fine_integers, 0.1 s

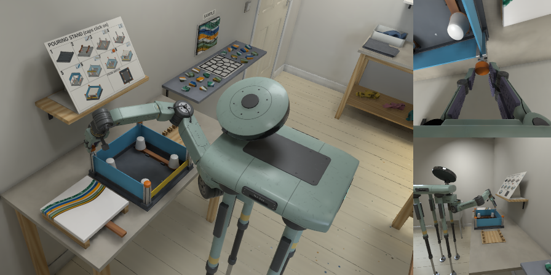R 789 130 1007, 47 -13 -88, 27 96 0, 28. Base. Camera -204 955 2085, 36 -70 -62, -84 -54 11
78948,12977,100723,3553,26167,-877,2825,0,0,0

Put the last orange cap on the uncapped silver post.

78985,13008,100505,3551,26203,-912,1869,-7,-15,-1
